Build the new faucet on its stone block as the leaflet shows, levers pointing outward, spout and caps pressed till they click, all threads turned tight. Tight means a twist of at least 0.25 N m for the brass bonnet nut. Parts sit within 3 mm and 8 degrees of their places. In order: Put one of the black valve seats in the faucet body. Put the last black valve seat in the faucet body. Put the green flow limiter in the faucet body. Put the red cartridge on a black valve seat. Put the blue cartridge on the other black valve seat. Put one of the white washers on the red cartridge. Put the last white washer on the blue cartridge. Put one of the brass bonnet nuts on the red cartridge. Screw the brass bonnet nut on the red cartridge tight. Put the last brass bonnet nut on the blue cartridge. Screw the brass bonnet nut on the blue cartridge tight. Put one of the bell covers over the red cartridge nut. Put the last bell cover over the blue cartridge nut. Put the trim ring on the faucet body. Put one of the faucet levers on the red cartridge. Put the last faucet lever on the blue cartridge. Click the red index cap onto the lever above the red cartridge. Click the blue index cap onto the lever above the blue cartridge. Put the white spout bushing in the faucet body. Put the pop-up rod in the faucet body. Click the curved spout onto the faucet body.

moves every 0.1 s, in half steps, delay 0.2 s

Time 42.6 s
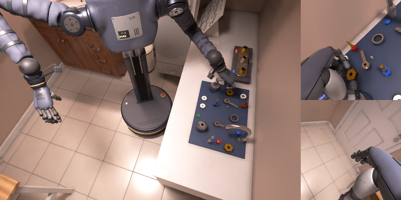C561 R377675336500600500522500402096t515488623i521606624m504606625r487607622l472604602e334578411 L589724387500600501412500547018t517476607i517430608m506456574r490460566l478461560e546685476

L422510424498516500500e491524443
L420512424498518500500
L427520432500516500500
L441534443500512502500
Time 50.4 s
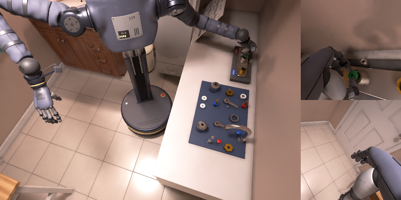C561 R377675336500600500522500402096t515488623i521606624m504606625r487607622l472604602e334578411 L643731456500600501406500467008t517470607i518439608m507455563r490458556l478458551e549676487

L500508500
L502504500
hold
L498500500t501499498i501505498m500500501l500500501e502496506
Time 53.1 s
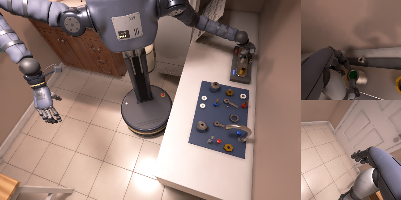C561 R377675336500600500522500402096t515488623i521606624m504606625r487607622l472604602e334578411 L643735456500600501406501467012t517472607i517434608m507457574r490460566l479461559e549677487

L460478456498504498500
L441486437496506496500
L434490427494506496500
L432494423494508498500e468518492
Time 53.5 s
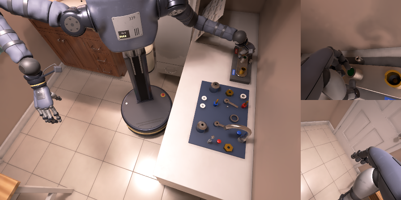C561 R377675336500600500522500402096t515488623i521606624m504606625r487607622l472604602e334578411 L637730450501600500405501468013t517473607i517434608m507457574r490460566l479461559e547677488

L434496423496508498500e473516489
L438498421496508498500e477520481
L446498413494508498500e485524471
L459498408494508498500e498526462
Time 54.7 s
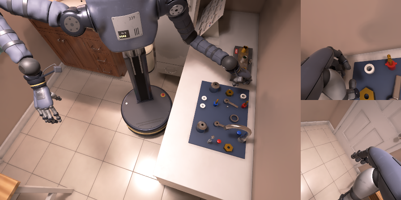C561 R377675336500600500522500402096t515488623i521606624m504606625r487607622l472604602e334578411 L619727391507599488401506485013t517473607i517434608m507457574r490460566l479461559e546690463

L536504416496508498500
L527512435496506498500
L514522465
L502524490
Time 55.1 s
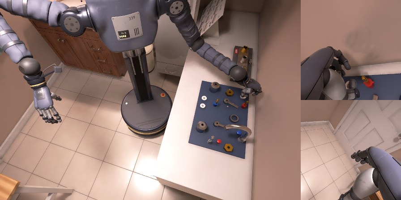C561 R377675336500600500522500402096t515488623i521606624m504606625r487607622l472604602e334578411 L627727372508598484401507490013t517473607i517434608m507457574r490460566l479461559e553690447

hold
L500502502
hold
hold
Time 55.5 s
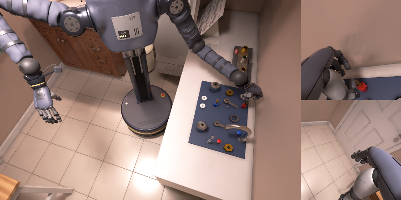C561 R377675336500600500522500402096t515488623i521606624m504606625r487607622l472604602e334578411 L627731370509598483401507490013t517473607i517434608m507457574r490460566l479461559e554690443

L498500500504502498500
L498500502508506498500
L498500502512510501500
L496502502514514501500
L496504500514514501500
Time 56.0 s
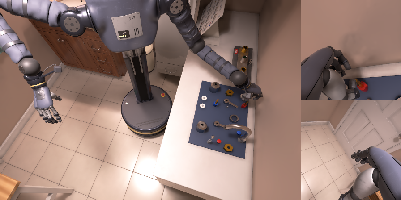C561 R377675336500600500522500402096t515488623i521606624m504606625r487607622l472604602e334578411 L627731370509599486401508492013t517473607i517434608m507457574r490460566l479461559e554690443

L496508500514514501500
L496516500512512501500
L496524502510508498500
L498530502
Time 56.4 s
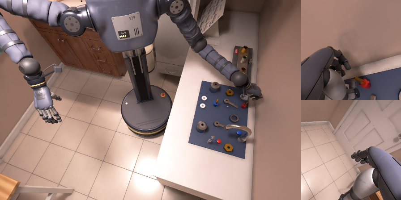C561 R377675336500600500522500402096t515488623i521606624m504606625r487607622l472604602e334578411 L626732370508600496400508503013t517473607i517434608m507457574r490460566l479461559e557689443

L500532500
L500528500
L500522500
L500512500
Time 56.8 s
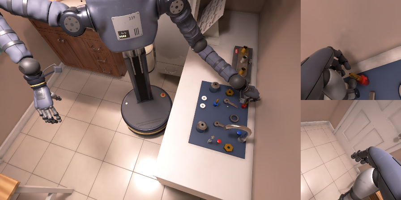C561 R377675336500600500522500402096t515488623i521606624m504606625r487607622l472604602e334578411 L626738371508600500401508507013t517473607i517434608m507457574r490460566l479461559e556689443

hold
hold
Lt501496500i501505500
Lt501495500
Lt500495500i500506500
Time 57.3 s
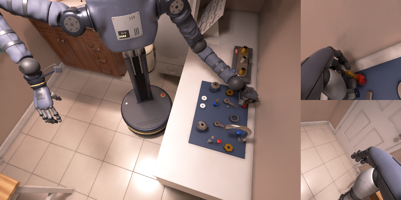C561 R377675336500600500522500402096t515488623i521606624m504606625r487607622l472604602e334578411 L626741370509600500401509507013t517473607i517434608m507457574r490460566l479461559e556689442

Li501506500
Li501506500
Lt500498500i501506500
Lt500497499i500506499
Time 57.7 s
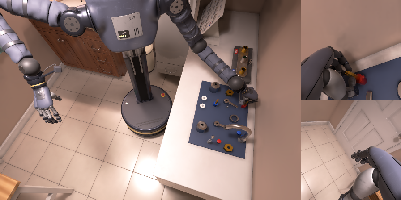C561 R377675336500600500522500402096t515488623i521606624m504606625r487607622l472604602e334578411 L626741370509600500401509507004t517468607i518440608m507457574r490460566l479461559e556689442

Lt500496499i500505499
Lt500499498i500503498
Lt501494496i502507495m500500498r500500498l500499498
Lt502489494i503512492m500500497r500500497l501500497
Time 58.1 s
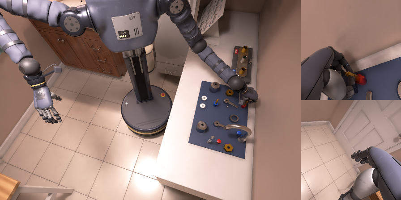C561 R377675336500600500522500402096t515488623i521606624m504606625r487607622l472604602e334578411 L626741370509600500401509507000t517466607i519446609m507457574r490460566l479461559e556689442

Lt502487494i503512492m500500497r500500497l501499497
Lt501486493i502514491m500500497r500500497l501499497
Li503514491m500500497r500500497
Lm500500497r500500497l500500498
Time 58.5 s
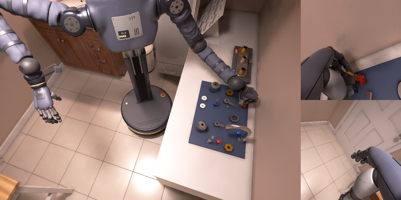C561 R377675336500600500522500402096t515488623i521606624m504606625r487607622l472604602e334578411 L626741370509600500401509507000t518465606i519447608m507457571r490460564l479461557e556689442

Lm500500497r500500497l500500498
hold
Lm500500497r500499497l500499498
hold
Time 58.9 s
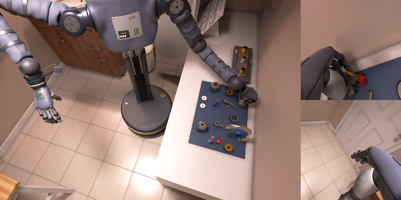C561 R377675336500600500522500402096t515488623i521606624m504606625r487607622l472604602e334578411 L626741370509600500401509507000t518465606i519447608m507456567r490460559l479460553e556689442

hold
Lm500499498r500499498l500499499
hold
hold
Lm500499499r499499499
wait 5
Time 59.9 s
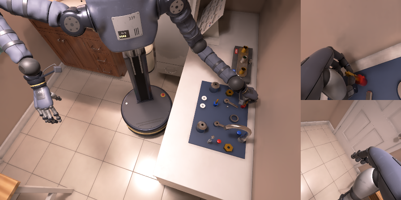C561 R377675336500600500522500402096t515488623i521606624m504606625r487607622l472604602e334578411 L626741370509600500401509507000t518465606i519447609m507455563r490457556l478458551e556689442

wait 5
L500484500e510496506
L500464500
L500436500
L500414500
L500398500
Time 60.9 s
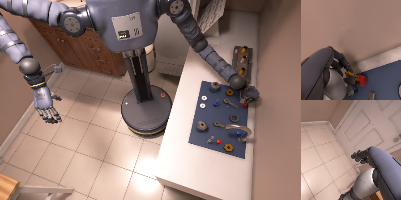C561 R377675336500600500522500402096t515488623i521606624m504606625r487607622l472604602e334578411 L626736370509600500401509507000t518465606i519447609m507455563r490457556l478458551e557689443

L500392504
L497392514e528480507
L493398528e527478517
L487412551500502502500
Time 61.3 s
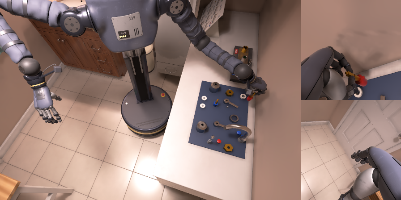C561 R377675336500600500522500402096t515488623i521606624m504606625r487607622l472604602e334578411 L626714371509600499401509507000t518465606i519447609m507455563r490457556l478458551e561686444

L482428573500504500500
L477450591500506500500
L475466601500506500500
L475478605502506500500
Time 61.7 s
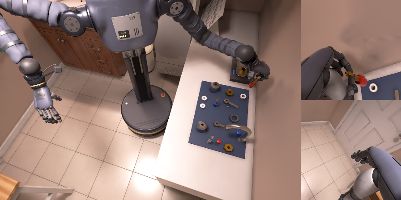C561 R377675336500600500522500402096t515488623i521606624m504606625r487607622l472604602e334578411 L623696383509600499401509509000t518465606i519447609m507455563r490457556l478458551e564683452

L477482605502506500500e452496588
L483482605500506500500e446490585
L491482606500506498500e442488579
L501482608500506498500e442484571
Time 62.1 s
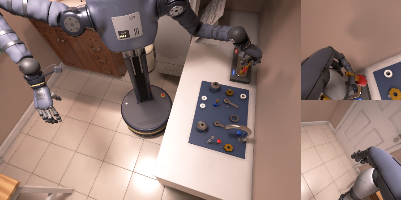C561 R377675336500600500522500402096t515488623i521606624m504606625r487607622l472604602e334578411 L618691406509600499401509514000t518465606i519447609m507455563r490457556l478458551e556683470

L511482607500506500500
L523482603502506500500
L533482602502504500500
L545482598500504498500
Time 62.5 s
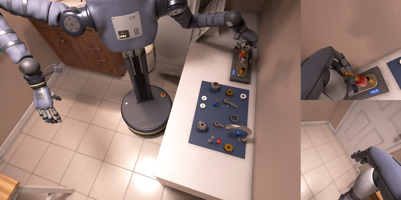C561 R377675336500600500522500402096t515488623i521606624m504606625r487607622l472604602e334578411 L619687429510600498402510519000t517465606i519447609m507455563r490457556l478458551e543679486

L553484595500506498500
L560486591500506498500
L564488587500504498500
L564498585500506500500
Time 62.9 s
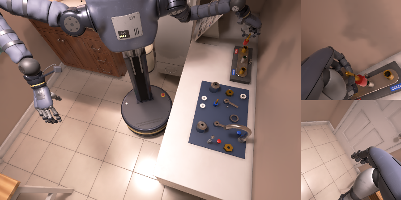C561 R377675336500600500522500402096t515488623i521606624m504606625r487607622l472604602e334578411 L629683450510599498403511523000t517465606i519447609m507455563r490457556l478458551e539674494

L564510583500506498500
L558526575500506498500
L549540564
L538556550
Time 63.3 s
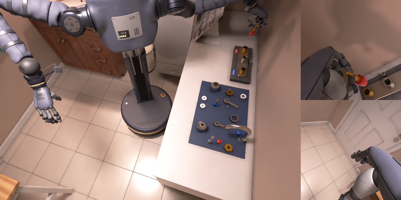C561 R377675336500600500522500402096t515488623i521606624m504606625r487607622l472604602e334578411 L643684468511599497404511527000t517465606i519447609m507455563r490457556l478458551e543668498

L528566535502500498500
L519574523
L511578517
L505580510
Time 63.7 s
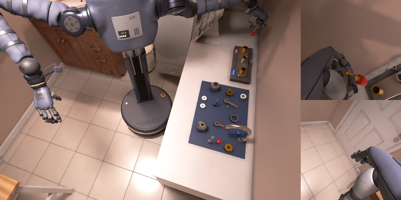C561 R377675336500600500522500402096t515488623i521606624m504606625r487607622l472604602e334578411 L650696478511599497405511528000t517465606i519447609m507455563r490457556l478458551e546668497

L504578504
L502564500
L500544500i503514490
L498522500
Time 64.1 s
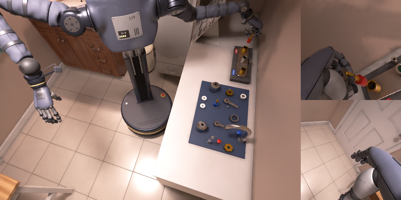C561 R377675336500600500522500402096t515488623i521606624m504606625r487607622l472604602e334578411 L652713480511599497405512528000t517465606i519447609m507455563r490457556l478458551e545673493

hold
hold
hold
L500510500496500500500
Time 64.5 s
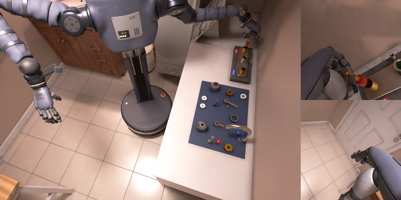C561 R377675336500600500522500402096t515488623i521606624m504606625r487607622l472604602e334578411 L652718480511599497405512528000t517465606i519447609m507455563r490457556l478458551e545674492

L500520500
L500524500496500500500
L500520500
L498516500
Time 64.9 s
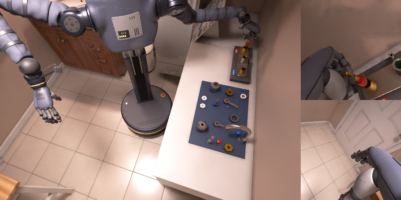C561 R377675336500600500522500402096t515488623i521606624m504606625r487607622l472604602e334578411 L652720480511599495405512528000t517465606i519447609m507455563r490457556l478458551e545675491

L498514500
hold
hold
hold
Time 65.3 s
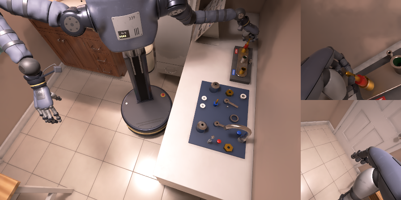C561 R377675336500600500522500402096t515488623i521606624m504606625r487607622l472604602e334578411 L652724480512599494405513528000t517465606i519447609m507455563r490457556l478458551e545676490

L500504500
L500510500
L500514500
L500516500
L500522500
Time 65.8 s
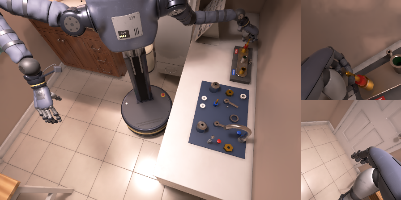C561 R377675336500600500522500402096t515488623i521606624m504606625r487607622l472604602e334578411 L652725480512599494405513528000t517465606i519447609m507455563r490457556l478458551e545676489

L500526500
L500526500
L500526502
L498528502
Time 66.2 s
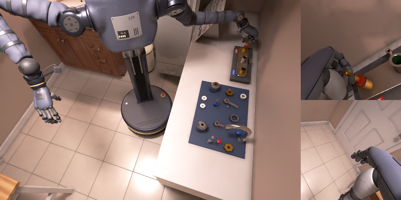C561 R377675336500600500522500402096t515488623i521606624m504606625r487607622l472604602e334578411 L652727480512599494405513528000t517465606i519447608m507455563r490457556l478458551e545677488

L498530500
L498530500
L498528502
L498526502t502487494i503515489
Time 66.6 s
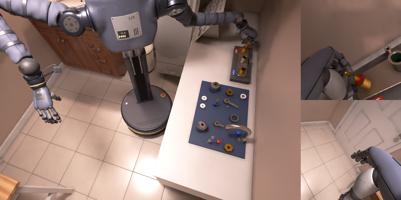C561 R377675336500600500522500402096t515488623i521606624m504606625r487607622l472604602e334578411 L652730480512599494405513528000t517465606i519447608m507455563r490457556l478458551e546678487

L498526502
Lt502486493i503515491
hold
L498524502
L498514502
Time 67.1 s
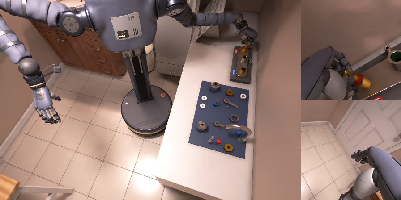C561 R376675336500600500522500402096t515488623i521606624m504606625r487607622l472604602e334578411 L652730480513599494405514528000t517465605i519446608m507455563r490457556l478458551e546678487

L498502502t501490496i502511494
L498500502t501496498i501504498
Lt500501500i500499500
Lt500502499i500498499
Lt500504501i500496499
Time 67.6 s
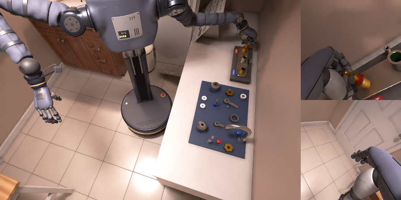C561 R377675336500600500522500402096t515488623i521606624m504606625r487607622l472604602e334578411 L652730480512599495405513528000t517465606i519446608m507455563r490457556l478458551e545678488

L500502500t500505501i500496500
Lt500507502i498489500m500501505r500500503l501502502
Lt500503500i498491500m500502507r500501503l501503503
Lm500502507r500502507l500502505
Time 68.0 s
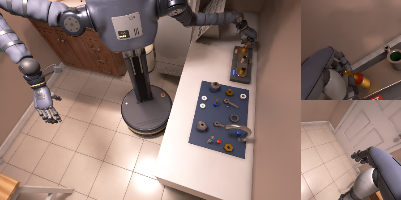C561 R377675336500600500522500402096t515488623i521606624m504606625r487607622l472604602e334578411 L652730480512599495405513528005t517469606i519442608m507455563r490457556l478458551e545678488

Li500499500m500500506r500501503l500501504
L500496500t500501500m500500505r500500502
L500484500t500501500r500500502l501500502
L500464500
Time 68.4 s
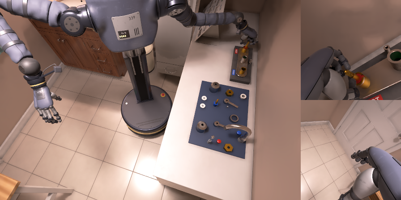C561 R377675336500600500522500402096t515488623i521606624m504606625r487607622l472604602e334578411 L652730480512599495405513528012t517472606i517433608m507457571r490459562l478461556e545678488

L496436494r500500502l501500502
L491414486r500500502
L480408467r500500502
L467418448500502502500l500500501
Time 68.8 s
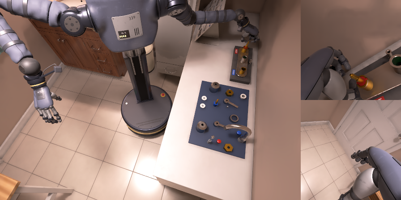C561 R377675336500600500522500402096t515488623i521606624m504606625r487607622l472604602e334578411 L651723479512599495405513528013t517473606i518434608m507457574r490459564l479461558e544676490

L457440432502510502500r500501501
L452462420502518502500
L446482413500520502500
L442494411500518502500
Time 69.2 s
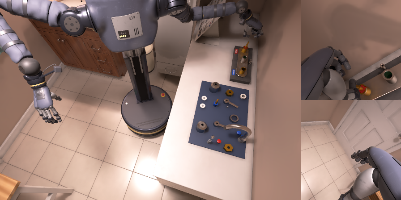C561 R377675336500600500522500402096t515488623i521606624m504606625r487607622l472604602e334578411 L645705469511599495406512531013t517473606i518434608m507457574r490459565l479461559e540674494

L442498409500516502500
L445500407500514502500
L445500407500514500500
L444502409500514500500
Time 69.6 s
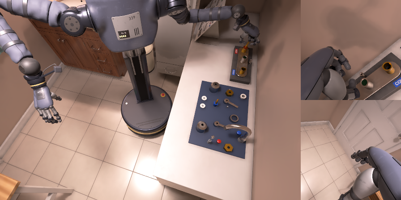C561 R377675336500600500522500402096t515488623i521606624m504606625r487607622l472604602e334578411 L633703450510599495410511543013t517473606i518434608m507457574r490460566l479461560e536677493

L444500409500514502500e493522474
L444500409500514502500
L444500409500514502500
L442500409500514502500
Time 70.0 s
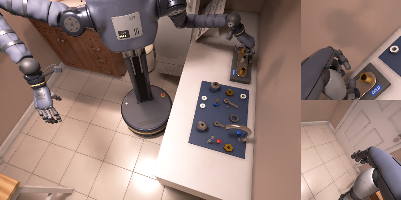C561 R377675336500600500522500402096t515488623i521606624m504606625r487607622l472604602e334578411 L620703430509599494415511552013t517473606i518434608m507457574r490460566l479461560e533681489

L442500409500514502500
L444500409500514500500
L444500409502516500500
L444502411502516502500
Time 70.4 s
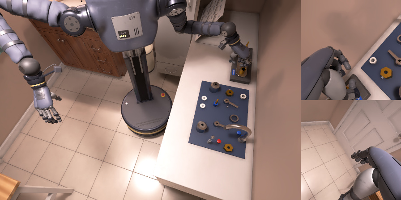C561 R377675336500600500522500402096t515488623i521606624m504606625r487607622l472604602e334578411 L608703410507600494421510560013t517473606i518434608m507457574r490460566l479461560e534685482

L444508411500518502500
L446518413500522502500
L454530426500516502500
L463542440500508500500
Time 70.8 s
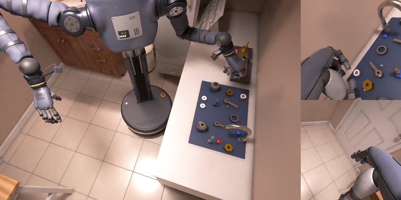C561 R377675336500600500522500402096t515488623i521606624m504606625r487607622l472604602e334578411 L596704391506600494429509570013t517473606i518434608m507457574r490460566l479461560e537689473

L472556455
L478566467
L485574479
L491574488e486502505
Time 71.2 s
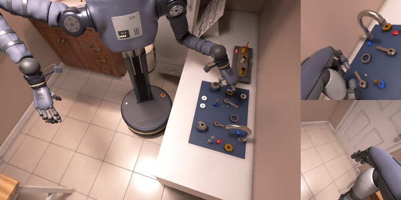C561 R377675336500600500522500402096t515488623i521606624m504606625r487607622l472604602e334578411 L587713377505600494434508575013t517473606i518434608m507457574r490460566l479461560e535693466

L496562494e507494516
L500544500e509494514
L502524502
hold
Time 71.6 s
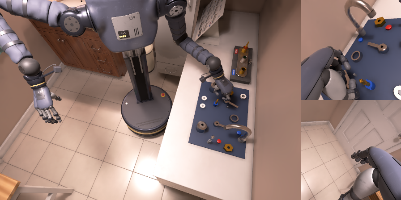C561 R377675336500600500522500402096t515488623i521606624m504606625r487607622l472604602e334578411 L585728374505600494434508575013t517473606i518434608m507457574r490460566l479461560e532694466

hold
hold
hold
L498512502500502500500
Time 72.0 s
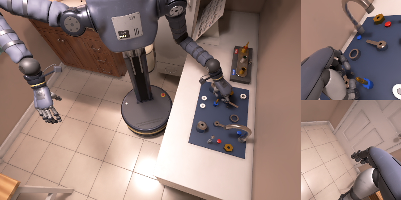C561 R377675336500600500522500402096t515488623i521606624m504606625r487607622l472604602e334578411 L585731374505600494434508575013t517473606i518434608m507457574r490460566l479461560e532693467

L494526506
L494534504500502502500
L498536502
L500532500
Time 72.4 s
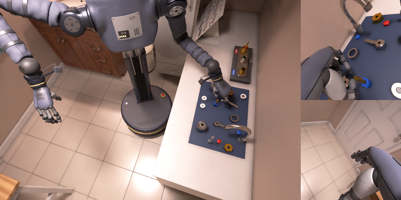C561 R377675336500600500522500402096t515488623i521606624m504606625r487607622l472604602e334578411 L584733374505600494435508576013t517473606i518434608m507457574r490460566l479461560e531693468

L500526500
L500514500
hold
hold
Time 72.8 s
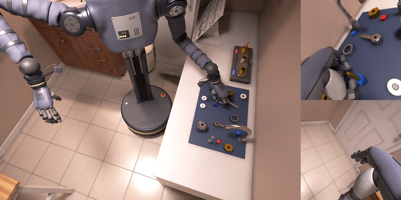C561 R377675336500600500522500402096t515488623i521606624m504606625r487607622l472604602e334578411 L584740375505600494435508576013t517473606i518434608m507457574r490460566l479461560e530693468

Lt500496500i500504500
Lt500495500i500505500
Li500505500
Li500505500
Lt500498500i500505500
